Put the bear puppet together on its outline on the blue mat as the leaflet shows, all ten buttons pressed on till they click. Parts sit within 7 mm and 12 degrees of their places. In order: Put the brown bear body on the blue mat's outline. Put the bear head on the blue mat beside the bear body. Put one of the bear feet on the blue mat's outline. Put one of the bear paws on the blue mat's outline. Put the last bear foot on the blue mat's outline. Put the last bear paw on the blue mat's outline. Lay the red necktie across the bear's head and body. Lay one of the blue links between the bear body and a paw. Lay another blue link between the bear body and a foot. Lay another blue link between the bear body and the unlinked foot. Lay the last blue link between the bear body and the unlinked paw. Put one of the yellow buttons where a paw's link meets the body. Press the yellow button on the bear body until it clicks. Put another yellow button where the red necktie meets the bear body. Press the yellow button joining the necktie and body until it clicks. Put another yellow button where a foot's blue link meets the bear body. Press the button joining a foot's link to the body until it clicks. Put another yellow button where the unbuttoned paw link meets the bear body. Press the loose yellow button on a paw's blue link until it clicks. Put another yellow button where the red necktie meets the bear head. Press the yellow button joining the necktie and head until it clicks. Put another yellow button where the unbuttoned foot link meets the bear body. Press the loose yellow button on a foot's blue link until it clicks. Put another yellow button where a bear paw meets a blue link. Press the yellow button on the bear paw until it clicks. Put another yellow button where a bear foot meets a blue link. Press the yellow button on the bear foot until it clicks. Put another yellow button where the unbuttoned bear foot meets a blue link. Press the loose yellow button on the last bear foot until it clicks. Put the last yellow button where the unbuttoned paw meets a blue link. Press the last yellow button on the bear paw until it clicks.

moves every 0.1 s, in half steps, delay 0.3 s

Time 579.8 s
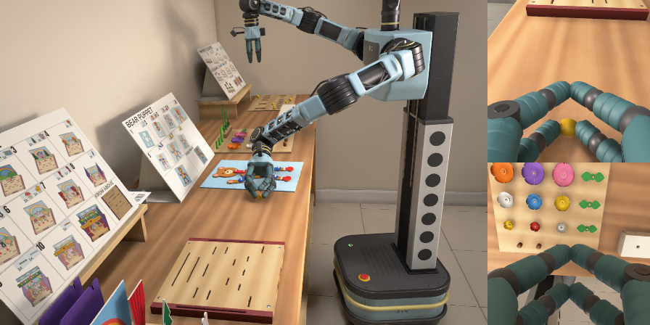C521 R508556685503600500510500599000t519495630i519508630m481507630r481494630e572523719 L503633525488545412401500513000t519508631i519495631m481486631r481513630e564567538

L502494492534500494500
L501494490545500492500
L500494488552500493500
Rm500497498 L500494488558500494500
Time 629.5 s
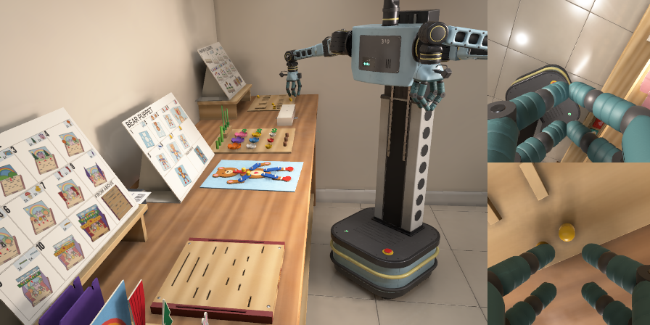C521 R567631848503600498557500582020t519482631i519518631m481519631r481481631e611561789 L639586563500600500402500480000t519507630i519493630m481492630r481505630e714548568

R492524503
R496526500
R497522499
R500518500 Lm500504499
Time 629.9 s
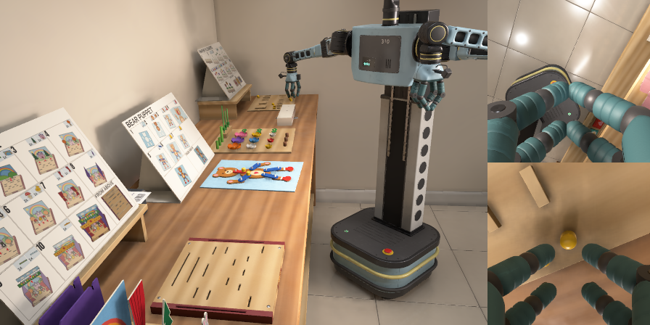C521 R566633848503600498557500582020t519482631i519518631m481519631r481481631e608562789 L639586563500600500402500480000t519507630i519493631m481492630r481505630e714548568

hold
hold
hold
hold
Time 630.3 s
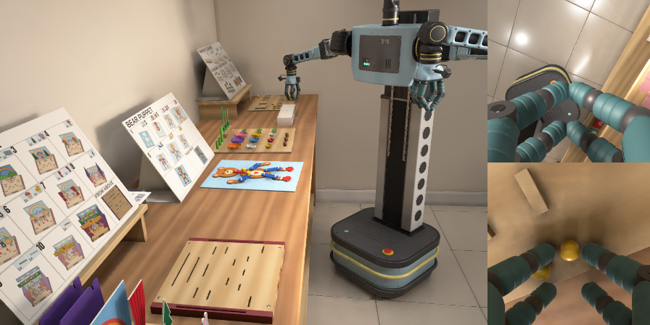C521 R565637849503600498557500582020t519482631i519518631m481519631r481481631e606564789 L639586563500600500402500480000t519507630i519493631m481492630r481505630e714548568

Rt500505500i500495500m500495500r500505500
R500500500
Rt500506500m500495500r500505500
Rt500506500i500494500m500495500r500505500
Rt500506500i500494500m500495500r500505500
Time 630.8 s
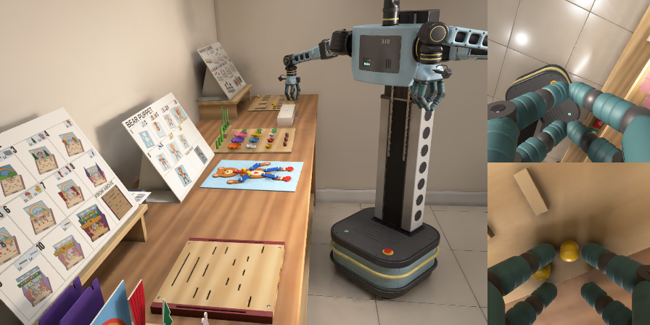C521 R565637849502600498557500582018t519483631i519517631m481517631r481483631e606564789 L639586563500600500402500480000t519507630i519493631m481492631r481505630e714548568

Rt500501499i500499499m500495500r500505500
Ri500500499m500495500r500505500
Rm500495500r500505500
Rm500495500r500505500
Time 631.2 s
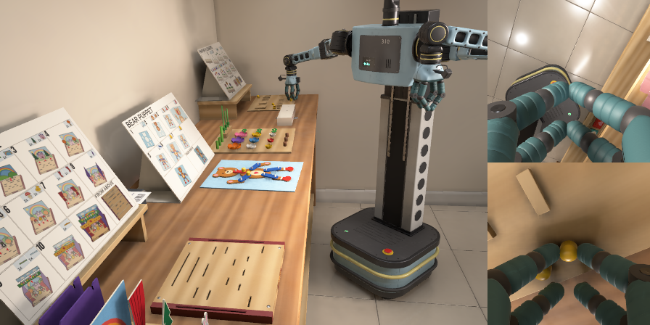C521 R565637848502600498557500582012t519486632i519514632m481511631r481489631e606564789 L639586563500600500402500480000t519507630i519493631m481492631r481505630e714548568

Rt500504499i500495499m500497499r500503499
R502496499t500505498i500493497m500496497r500504497 Li500503498
R502490499t500506499i500492498m500495497r500505497
R502476499
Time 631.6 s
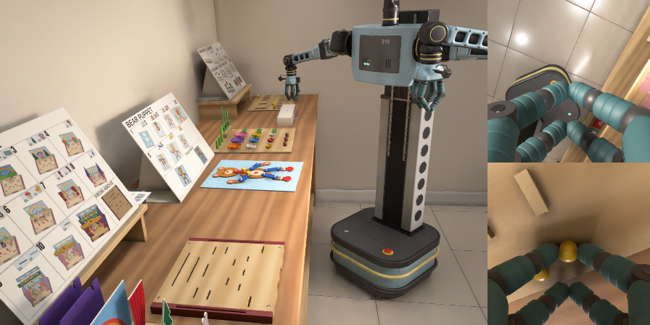C521 R565637849502600498557500582013t519485631i519514631m481507632r481493632e606564789 L639586563500600500402500480000t519507630i519493631m481492631r481505630e714548568

R500460500m500496498 Li500503499
R500438500
R500426500
R501434497
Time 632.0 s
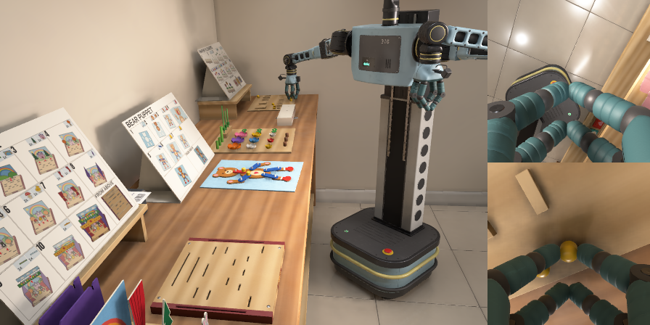C521 R565635849503600498557500582011t519487632i519514631m481506630r481494630e607563789 L639586563500600500402500480000t519506630i519493630m481492631r481505630e714548568

R501454497
R502476499e506496501
hold
R500496500
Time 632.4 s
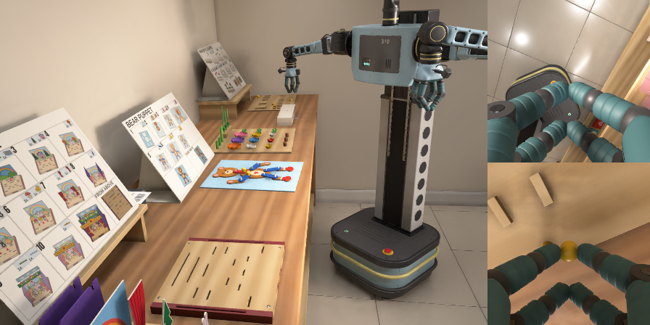C521 R565624849502600499557500582011t519487632i519514632m481507630r481494630e609558790 L639586563500600500402500480000t519506630i519493630m481492631r481505630e714548568

hold
Li500504499m500503499
hold
B503502500
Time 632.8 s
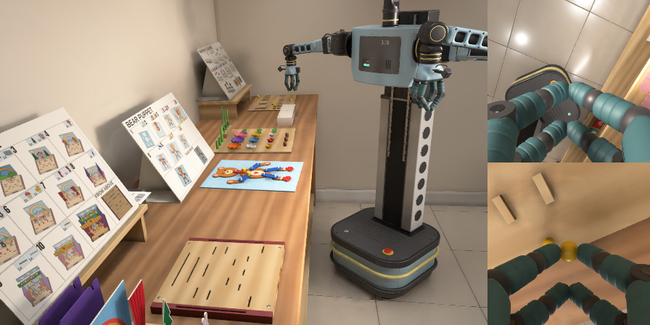C521 R565622849503600498557500582011t519487632i519514632m481507630r481494630e610557790 L639586563500600500402500480000t519506630i519493630m481492631r481505630e713548568

Lm500503498 B511509500
B521518500
B532526500
B541532500
Lm500503499 B546537500
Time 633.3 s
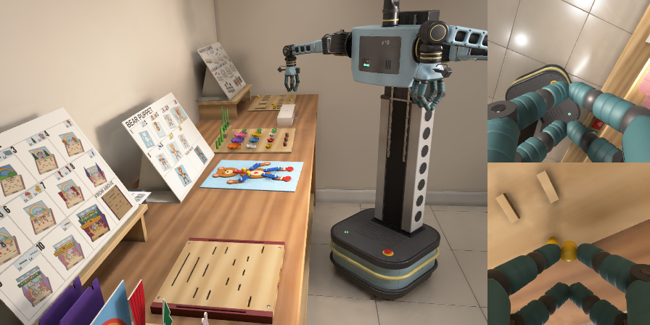C521 R564623846502600498557501582011t519487632i519514632m481507630r481494630e609557788 L639585561500600499402500480000t519507630i519493631m481492630r481505630e713548566

B547538500
B545537500
B540533500
B533527500
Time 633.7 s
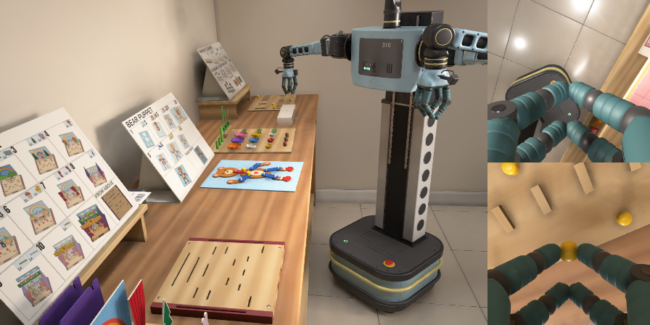C521 R558622823503600498557500582011t519487632i519514632m481507630r481494630e604557768 L632586537500600500402500480000t519507630i519493631m481492630r481505630e707548546

B523518500
B512509500
hold
hold
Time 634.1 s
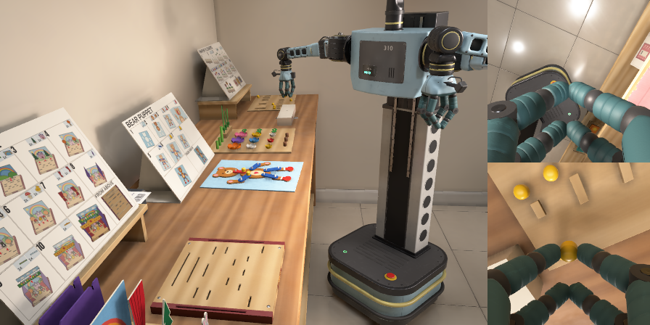C521 R553622803503600499557500582011t519487632i519514632m481507630r481494630e598557746 L627586517500600501402500480000t519507630i519493631m481492630r481505630e702548524

hold
hold
hold
hold
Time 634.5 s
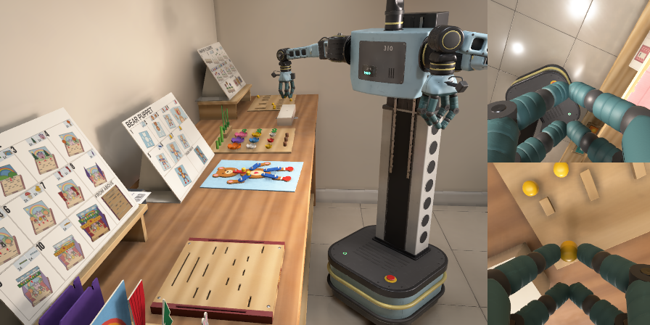C521 R552623802502600498557500582011t519487632i519514632m481507630r481494630e597557743 L627586516500600500402500480000t519507630i519493631m481492630r481505630e701548521

Li500503498
hold
hold
hold
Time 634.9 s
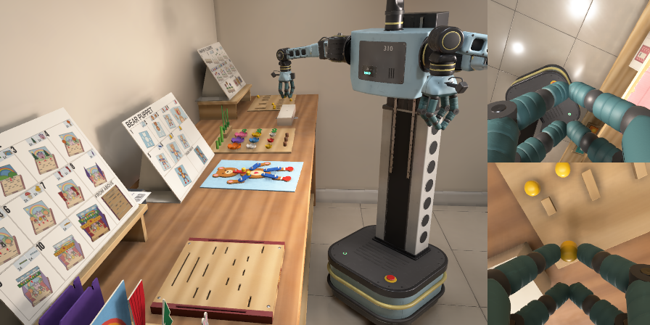C521 R552622801503600498557500582011t519487632i519514632m481507630r481494630e597557743 L626586516500600500402500480000t519507630i519493631m481492630r481505630e701548521

R496496486
R489492472 Lr500496499
R475488447500498500500 Lm500504499
R464484421500496500500
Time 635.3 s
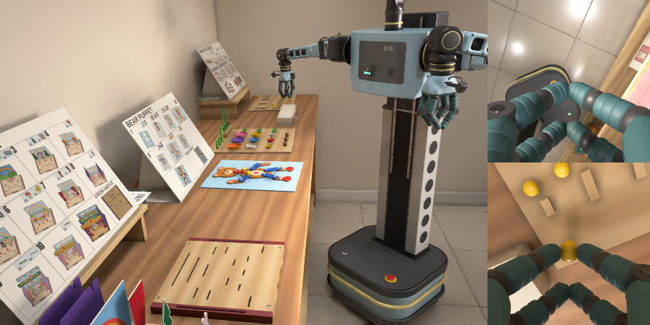C521 R552622801503600498557500582011t519487632i519514632m481507630r481494630e597557743 L626586516500600500402500480000t519506630i519493630m481492630r481505630e701548521

R450484389500492500500
R440484363498488501500e537496495
R435486344498486501500
R434488338498484501500
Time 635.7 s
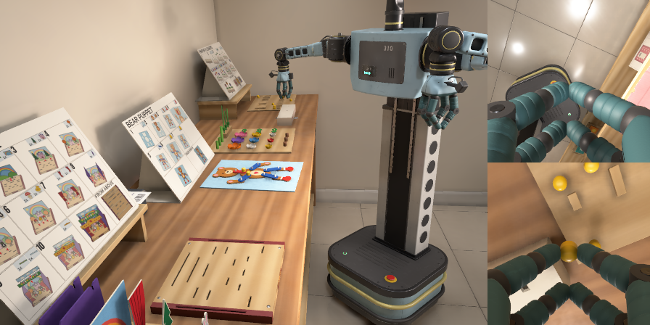C521 R548621793503600499556499583011t519487632i519514632m481507630r481494630e602556743 L626586516500600500402500480000t519506630i519493630m481492631r481505631e701548521

R437490336497484499500e500500500
R438492333497482499500e483498504
R441494331496482500500e474502505
R444494332497482499500e461502506
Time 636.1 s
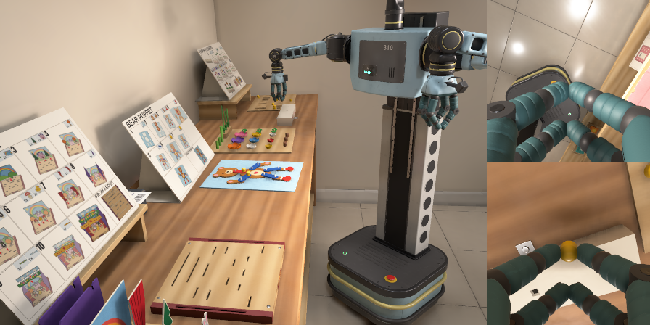C521 R538619769503600500550499587011t519487632i519514632m481507630r481494630e607554742 L627586516500600500402500480000t519506630i519493630m481492631r481505631e701548521

R447494329496482500500e447502506
R450496330497482499500e432502506
R452496329497484499500e421504503
R456496328498484501500e405504497
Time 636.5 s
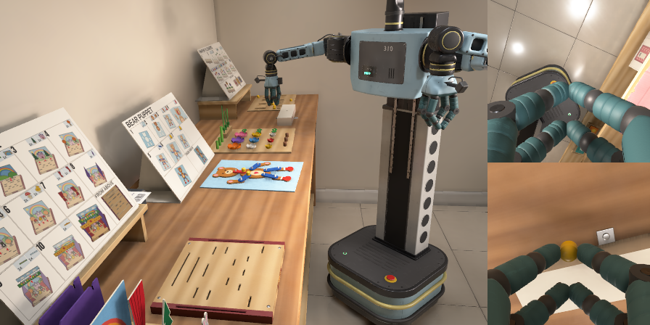C521 R528618742503600500541499591011t519487632i519514632m481507630r481494630e604554742 L626586516500600500402500480000t519506630i519493630m481492631r481505631e700549521

R458496327498484501500e399498494
R462498327498482501500e385498484
R465498327497482499500e377498475 Lm500503498
R467498326497482499500
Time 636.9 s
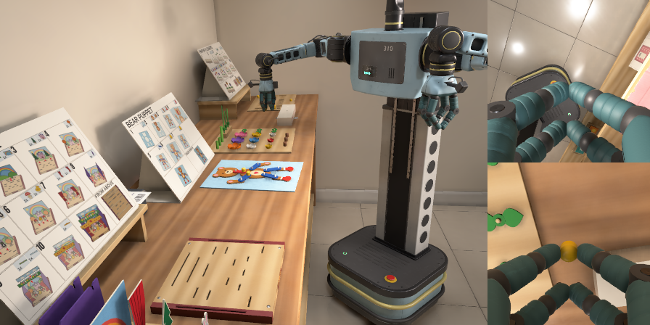C521 R521617715503600500532499595011t519487632i519514632m481507630r481494630e592555743 L626586516500600500402500480000t519506630i519493630m481492631r481505631e700548521

R471498326497482499500
R473500325498482501500
R477500324498482501500
R479500323497482502500
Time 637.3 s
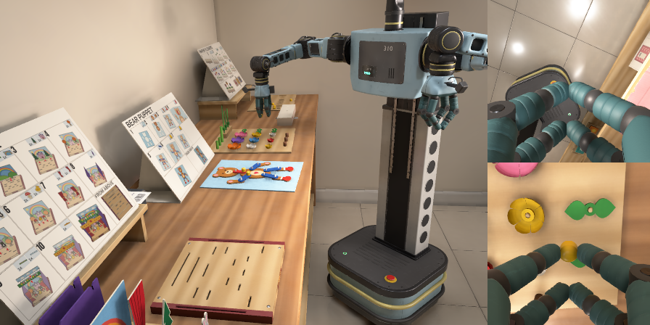C521 R515617687504600500523499597011t519487632i519514632m481507630r481494630e572554739 L626586516500600500402500480000t519506630i519493630m481492630r481505631e701548521

R484500323497482502500
R485502322497482502500e387486373
R490504321498484501500e402486359 Li500504499
R491504323498484501500e415486350
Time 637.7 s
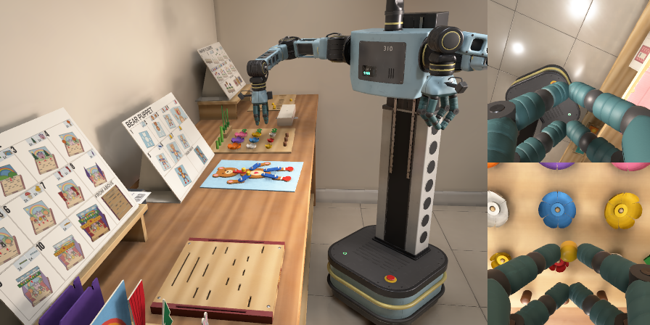C521 R511617659504600501513499599011t519487632i519514632m481507630r481494630e550551727 L626586516500600500402500480000t519506630i519493630m481492630r481505631e701548521

R495504322498484501500
R497504321497482502500
R500504322497482502500
R502506323497482502500
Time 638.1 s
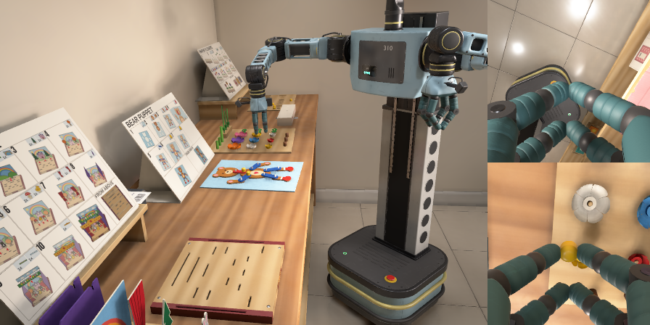C521 R509618631504600501504499600011t519487632i519514632m481507630r481494630e533549705 L626586515500600500402500480000t519507630i519493631m481492630r481505631e701548521

R505512323497484502500 Lr500497498
R508520328497486502500
R510530346497490502500
R512538371
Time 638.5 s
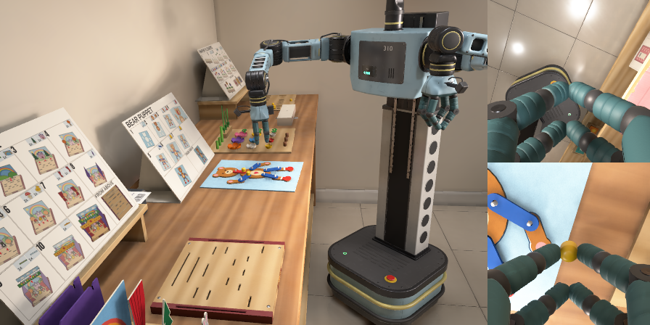C521 R509619603504600502494499600011t519487632i519514632m481507630r481494630e526550678 L626586515500600500402500480000t519507630i519494631m481492630r481505631e701548521

R509536404 Lr500497499
R506530432
R505520459
R502510477
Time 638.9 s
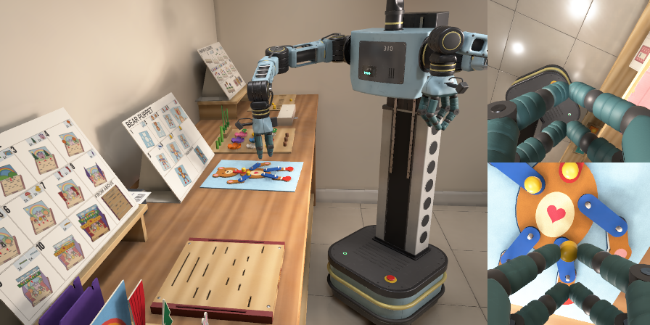C521 R511624579504600502489499599011t519487632i519514632m481507630r481494630e530554652 L626586515500600500402500480000t519507630i519494631m481492630r481505630e701548521

Li500503498
hold
hold
hold
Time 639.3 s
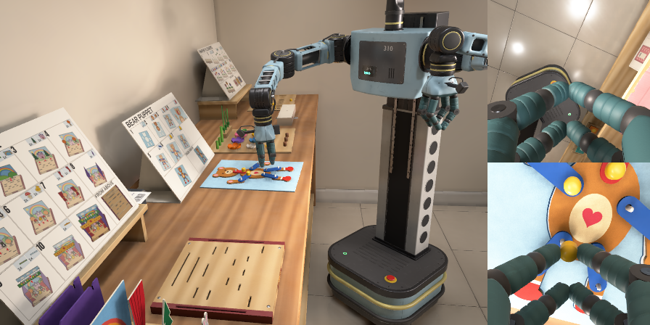C521 R511628572503600501489499599011t519487632i519514632m481507630r481494630e534557642 L626586515500600500402500480000t519507630i519493631m481492630r481505630e701548521

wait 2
R500498504
R500498507
hold
Lm500504499
hold
